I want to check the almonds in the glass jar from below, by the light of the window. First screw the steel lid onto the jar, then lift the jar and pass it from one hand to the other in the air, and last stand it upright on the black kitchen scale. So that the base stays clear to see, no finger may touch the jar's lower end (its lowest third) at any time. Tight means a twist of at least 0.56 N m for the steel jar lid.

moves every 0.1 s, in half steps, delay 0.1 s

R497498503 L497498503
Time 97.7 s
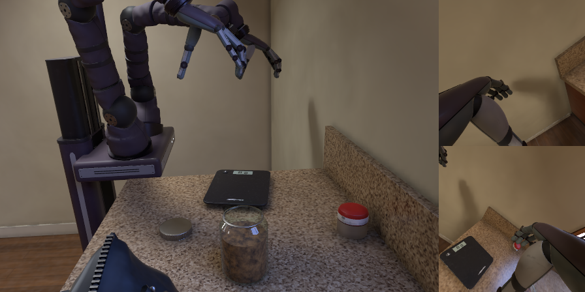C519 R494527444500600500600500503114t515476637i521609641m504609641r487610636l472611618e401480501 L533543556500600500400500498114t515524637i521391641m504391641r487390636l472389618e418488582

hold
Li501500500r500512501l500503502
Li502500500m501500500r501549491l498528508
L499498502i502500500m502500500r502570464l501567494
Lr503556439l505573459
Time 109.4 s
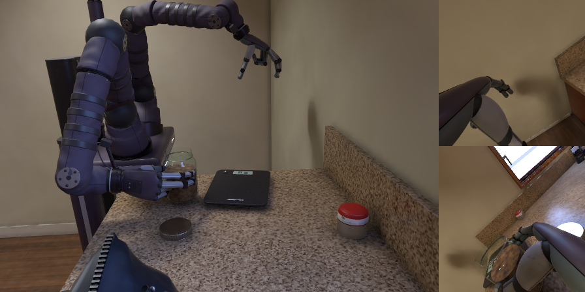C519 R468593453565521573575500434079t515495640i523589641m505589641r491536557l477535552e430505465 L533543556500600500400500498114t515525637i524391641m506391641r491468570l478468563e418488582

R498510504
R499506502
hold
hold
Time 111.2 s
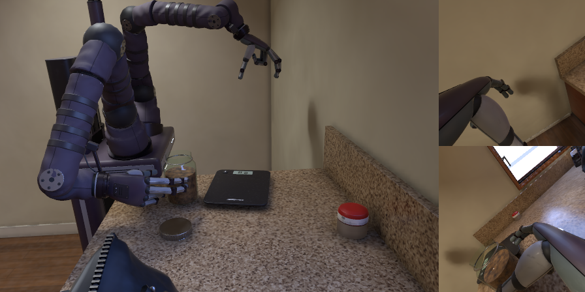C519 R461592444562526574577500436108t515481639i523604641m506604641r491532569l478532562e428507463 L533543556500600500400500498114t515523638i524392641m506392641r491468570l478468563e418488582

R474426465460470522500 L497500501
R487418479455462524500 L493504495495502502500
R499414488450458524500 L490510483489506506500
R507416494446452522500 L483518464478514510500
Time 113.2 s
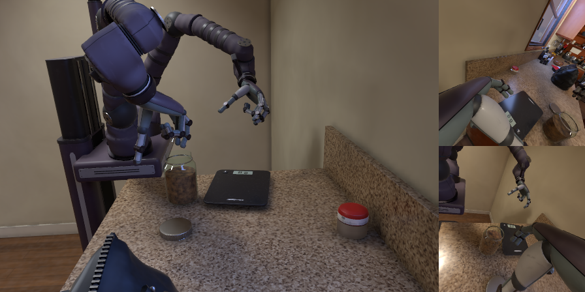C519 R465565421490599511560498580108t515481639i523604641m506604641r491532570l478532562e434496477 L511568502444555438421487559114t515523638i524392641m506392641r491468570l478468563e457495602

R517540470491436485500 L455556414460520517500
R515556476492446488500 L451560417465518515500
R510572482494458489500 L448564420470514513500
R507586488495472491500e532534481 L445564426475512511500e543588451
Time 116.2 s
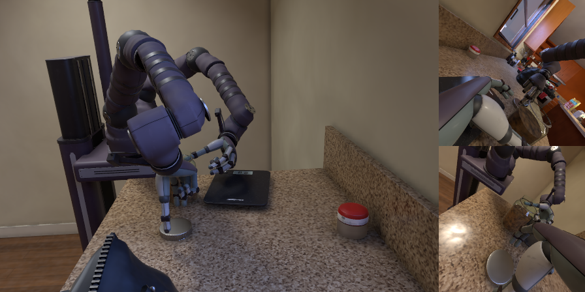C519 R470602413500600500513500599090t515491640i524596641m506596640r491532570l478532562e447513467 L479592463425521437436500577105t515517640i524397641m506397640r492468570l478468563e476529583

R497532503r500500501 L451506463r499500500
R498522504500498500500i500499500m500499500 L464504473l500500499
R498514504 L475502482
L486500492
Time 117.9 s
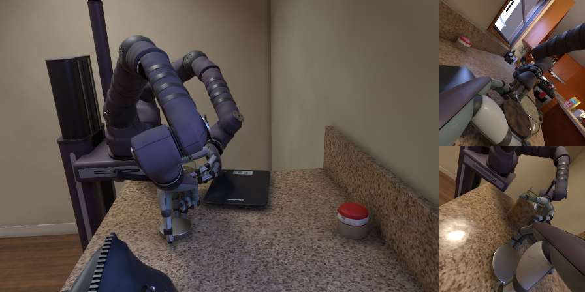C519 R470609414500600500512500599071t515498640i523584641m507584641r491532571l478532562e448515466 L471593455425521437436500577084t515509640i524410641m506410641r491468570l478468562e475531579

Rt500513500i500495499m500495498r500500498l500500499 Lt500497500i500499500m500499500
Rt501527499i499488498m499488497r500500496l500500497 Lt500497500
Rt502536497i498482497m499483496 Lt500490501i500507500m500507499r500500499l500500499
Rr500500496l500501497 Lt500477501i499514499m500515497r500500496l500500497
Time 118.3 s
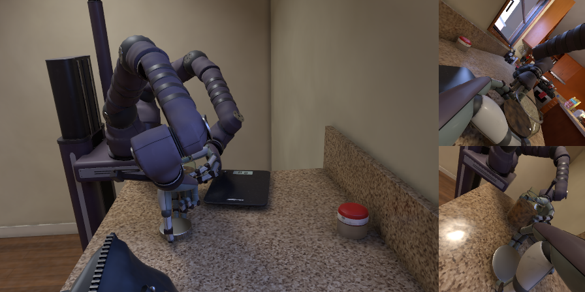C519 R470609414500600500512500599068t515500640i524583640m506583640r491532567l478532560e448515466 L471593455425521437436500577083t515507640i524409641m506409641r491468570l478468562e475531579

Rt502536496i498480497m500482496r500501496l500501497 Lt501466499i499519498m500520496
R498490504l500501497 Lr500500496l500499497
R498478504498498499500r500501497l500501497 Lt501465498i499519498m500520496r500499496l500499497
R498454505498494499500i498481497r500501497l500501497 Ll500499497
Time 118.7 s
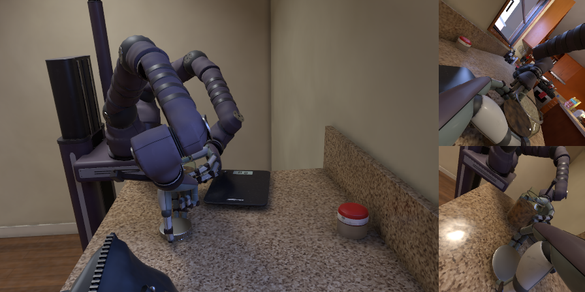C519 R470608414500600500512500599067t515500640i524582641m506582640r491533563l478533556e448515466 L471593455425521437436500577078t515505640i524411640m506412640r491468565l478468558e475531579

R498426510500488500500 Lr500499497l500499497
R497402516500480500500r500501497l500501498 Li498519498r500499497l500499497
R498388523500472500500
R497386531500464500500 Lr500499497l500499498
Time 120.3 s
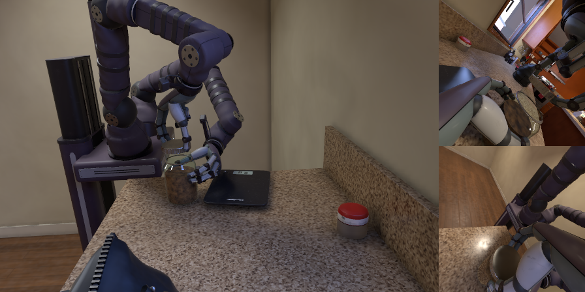C519 R469570451501600500428501569067t515501640i523582641m506582640r491537558l477536552e425485492 L471593455425521437436500577078t515505640i524411640m506412640r491463557l477465552e475531579

hold
R499498508500498500500
R498498504
Rt501536495m501483496
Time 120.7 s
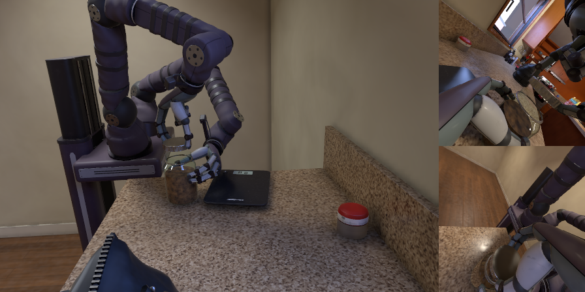C519 R469570454500600500425500566067t515501640i523582641m506582640r491537558l477536552e424484493 L471593455425521437436500577078t515505640i524411640m506412640r491463557l477465552e475531579

hold
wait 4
R497500501
R497504501
R497508501500498500500
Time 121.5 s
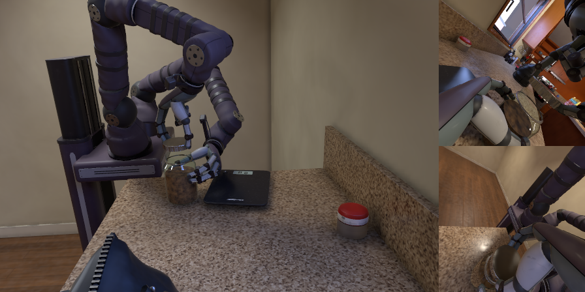C519 R469570454500600500425500566067t515501640i524582641m507583640r491537558l477536552e424484493 L471593455425521437436500577078t515505640i524411640m506412640r491463557l477465552e475531579

R499510502
R499512502
R497512501
R497512501
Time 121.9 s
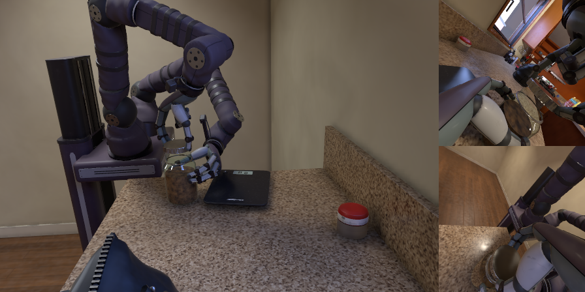C519 R469572454500600500424500565067t515501640i524582641m507583640r491537558l477536552e425485492 L471593455425521437436500577078t515505640i524411640m506412640r491463557l477465552e475531579

R497512501
R498512504
R498512504
R498510504
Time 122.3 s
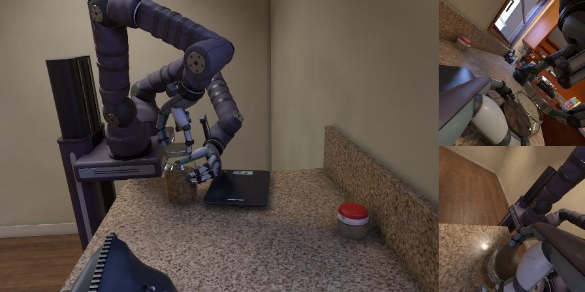C519 R469575454500600500424500565067t515501640i524582641m507583640r491537558l477536552e426485492 L471593455425521437436500577078t515505640i524411640m506412640r491463557l477465552e475531579

R497510501
R497510501
R497512501
hold
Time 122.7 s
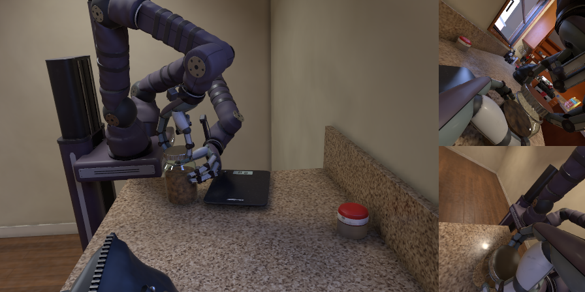C519 R469577454500600500424500565067t515501640i524582641m507583640r491537558l477536552e427485492 L471593455425521437436500577078t515505640i524411640m506412640r491463557l477465552e475531579

hold
R497500501
Rt503535496i498480496
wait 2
R497502501500520500500 L498498504500498500500
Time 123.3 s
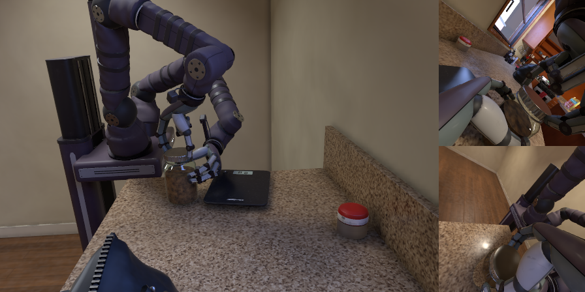C519 R469578454500600500424500565067t514501640i524582641m507583640r491537558l477536552e427485492 L471593455425521437436500577078t515505640i524411640m506412640r491463557l477465552e475531579

R497502501500544500500
R497502501500580500500 L497498503500494500500
R498502499500606500500t505535495 L497498503500492500500
R498502499500624500500 L496498505498490499500e504496511
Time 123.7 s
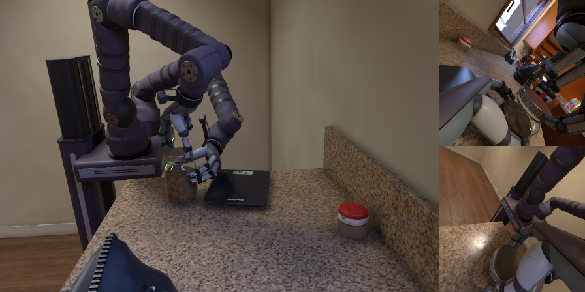C519 R469578454500600499450501587067t514501640i524582641m507583640r491537558l477536552e426486491 L471593455427521435434500575078t515505640i524411640m506412640r491463557l477465552e475531580

R498502499500630500500 L496496505498486499500
R498502499500634500500 L495496507498484499500t502466499i499519498m499519497
R497502501501634498500 L495496507500482500500
R497502501499636497500 L495496507500480500500
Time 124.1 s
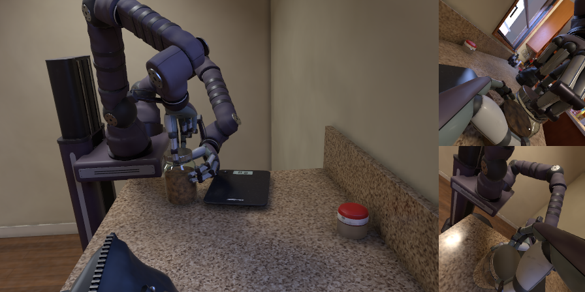C519 R469578454499600499510501599067t516502640i524583640m507583640r491537558l477536552e421485491 L470593455431521431429501571078t515505640i524411641m506412640r491463557l477465552e476530581

R497502501499634497500 L495498507500478500500
R497502501499636497500 L492496508499476502500
R497502501501634498500 L492498508500476500500e511500516
R497502501501636498500 L492496508500476500500e505498509
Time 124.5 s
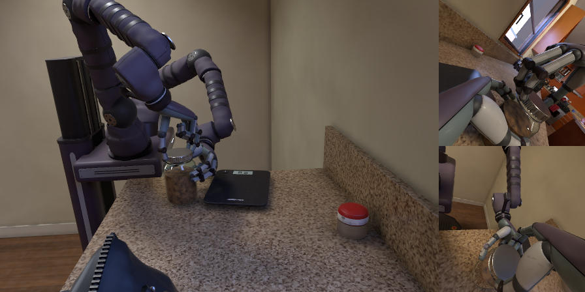C519 R469578454499600499580501559067t517501640i524583640m507583640r491537558l477536552e401481499 L470593455440521422421500561078t515505640i524411641m505411641r491463557l477465552e478530586

R497502501499634497500 L493498506500476500500
R497502501498630499500 L493498506498478499500
R497502503496624498500 L493498506498480499500
R499502502496616498500 L494498504500482500500
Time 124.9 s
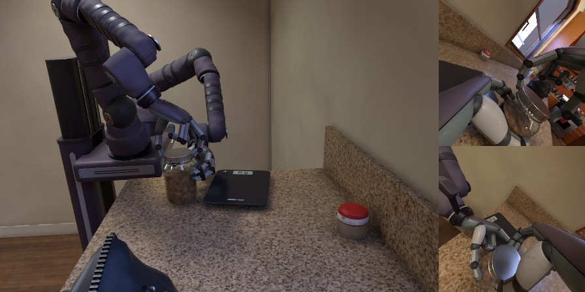C519 R469578454498600501600502492067t517501640i524583640m507583640r491537558l477536552e391479513 L470593456450521416414501551078t515505640i524411641m505411641r491463557l477465552e478528586

R499502502496608498500t500534495 L496498505500484500500
R499502502498602499500e578482615 L496498505500486500500
R499502502498598499500e599490618 L496498505500488500500
R501502503498596499500e616500619 L496498505500490500500
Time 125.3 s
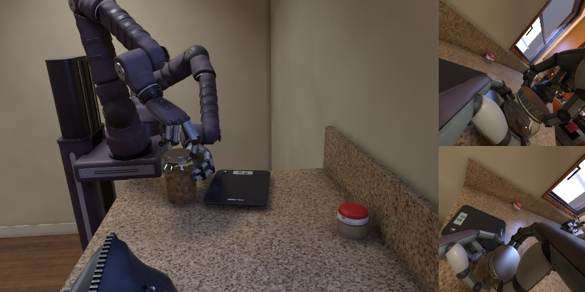C519 R469578454499600501579501438067t517501640i524583640m507583640r491537558l477536552e401476531 L470593456456521413411500545078t515505640i524411641m506411641r491463557l477465552e475526584

R501502503498594499500e630512616 L498498505500490500500
R501502503498588499500
R499502502498578499500
R497502501497564501500 L498498504498496499500
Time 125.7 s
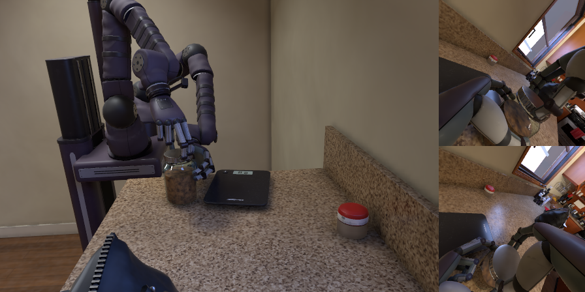C519 R469578454500600501540501408067t516501640i524583640m507583640r491537558l477536552e420479549 L470593456459521411409500541078t515505640i524411641m506411641r491463557l477465552e474524583

R497502501497552501500
R497502501498546499500
R499502502498542499500
R499502502500542500500 L498498504500500500500
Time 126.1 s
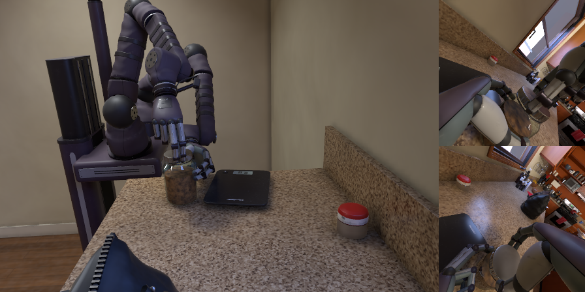C519 R469578454500600500514500401067t514501640i524582640m507583640r491537558l477536552e433484557 L470593456460520410409501541078t515505640i524411641m506412641r491463557l477465552e474524582

R497502501500542500500
R497502501500542500500
R496502500498542499500t508534495m499481496
R496502500498542499500
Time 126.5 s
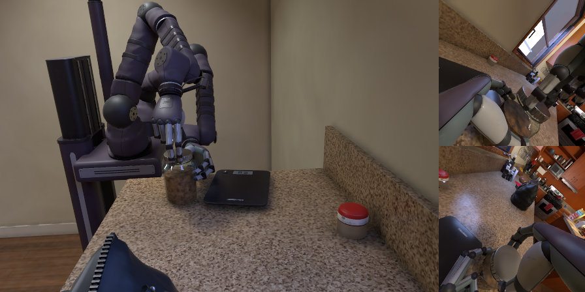C519 R469578454500600500493500400066t510502640i525582640m508584640r491537558l477536552e442488561 L470593456460521411409500541078t515505640i524411641m506412641r491463557l477465552e474524583

R496502500500540500500t511534496i496480497
R496502500500534500500t513534496
R495502502500526500500
R495502502500522500500t516535495
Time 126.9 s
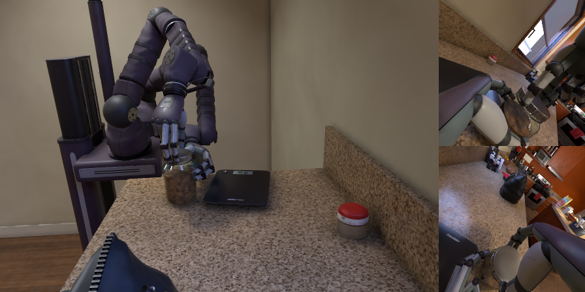C519 R469578454500600500476500403066t508501640i525581641m508583641r491537558l477536552e449492563 L470593455459521411409500542078t515505640i524411641m506411641r491463557l477465552e474525583

R495502502500520500500
R495502502500520500500t517535495m498481496
R497502503500518500500
R497498501500498500500t519536495i495481496 L497498501500500500500t503466499m500521495
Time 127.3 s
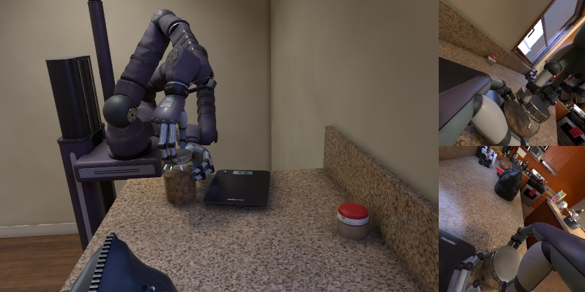C519 R469578454500600500469500405066t509501640i525582641m508584641r491537558l477536552e451494563 L470593456458521412410500543078t515505640i524411641m506411641r491463557l477465552e474525583

hold
Rt520536495
hold
hold
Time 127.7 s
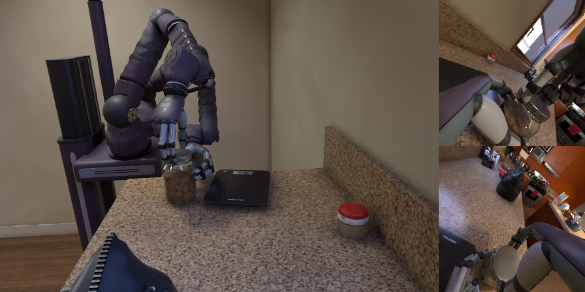C519 R469578454499600501474500403067t513501640i523582641m507583641r491537558l477536552e449493563 L470593455456521412410500544078t515505640i524411641m506411641r491463557l477465552e475525583

R499498502t512526498i497486498m499487498 L497498503
R499496502t504507500i499496499m500496499
Rt500499500i500501500m500501500
Rt501497500i500503500m500503500
Rt502495500i500505500m500505500r500500501
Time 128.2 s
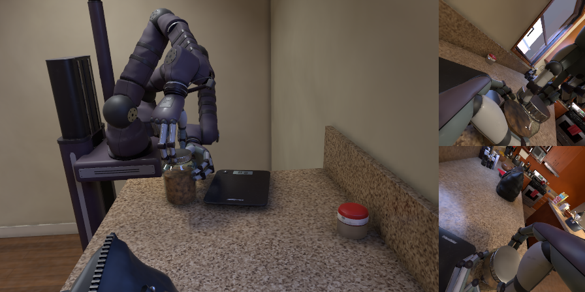C519 R469578454500600500473500404071t511498640i524583641m507584641r491537558l477536552e449493563 L470593456457521412410500544078t515505640i524411641m506412641r491463557l477465552e475525583

R498496504t503483499i500518500m500517500r500498505l501498505
R498494504i500517500m500516500r500498506l501496507 L499494502
R498488504t502491500r500498507l501497507 L499488502
R498480504499500502500r500498506l500499505 L499480502t504465499i498519498m499519496
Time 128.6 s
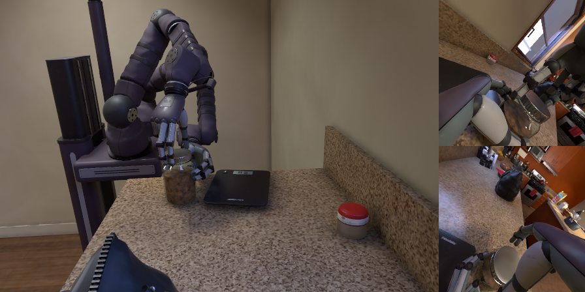C519 R469578454500600500471500404106t514481639i524602641m507602641r491534564l478532559e450493563 L470593456458521412410500543078t515505640i524412641m506412641r491463557l477465552e474525583

R498470504500500504500r500498505l500500503 L497468501
R499460502500500509500l500500502 L497456501
R497452501501500512500r500499502 L497446501
R498444499502500514500 L498438504
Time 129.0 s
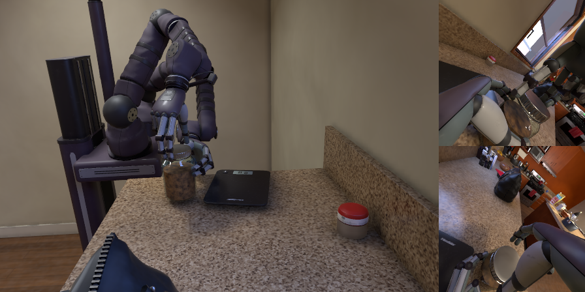C519 R469572454496600501471499404106t515481639i524602641m507602641r491532570l478532562e449493564 L470588455458521412410500543078t515505640i523412641m505412641r491463557l477465552e473521584

R500440500502500514500 L498432504
R499440502502500514500 L497428503e489464526
R499444502502500514500 L497428503
R499452502504500515500 L497428503
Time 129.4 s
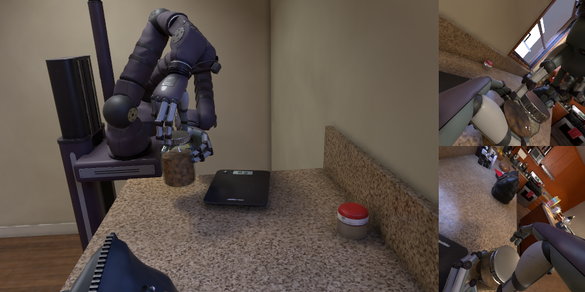C519 R469564454489599502471498404106t515481639i524602641m507602641r491532570l478532562e448493564 L470579456458521412410500543078t515505640i523412641m505412641r491463557l477465552e471516587

R500458500504500515500 L498428504
R500466500502500514500 L499432502
R499472502502500514500e500492485 L497438501
R499480502501500512500e494490484 L497446501
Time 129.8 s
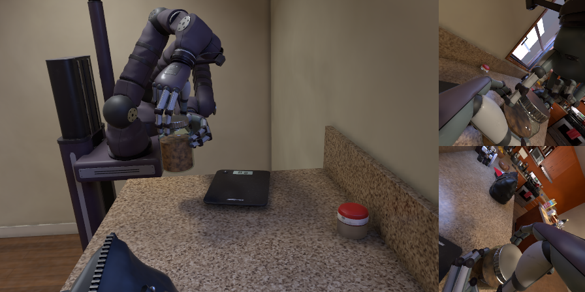C519 R469557453480598504472498404106t515481639i524602641m507602641r491532570l478532562e449492562 L470567456458521412410500543078t515505640i523412641m505412641r491463557l477465552e468509592

R499484502502500510500e490486483 L497454503
Re493490486 L497466503
R499492502500500504500 L498476504
hold
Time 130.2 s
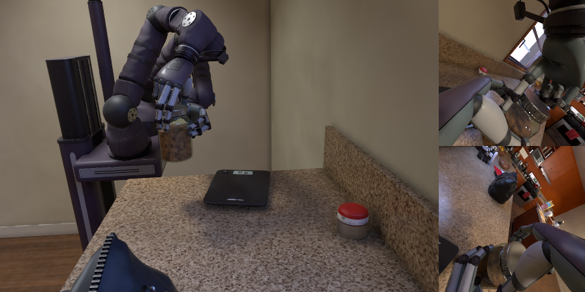C519 R469555453476597505472497404106t515481639i524602641m507602641r491532570l478532562e447490560 L469562456458521412410500543078t515505640i523412641m505412641r491463557l477465552e466507594

L499490502t503465499i499518498
hold
R497498503
L497496503
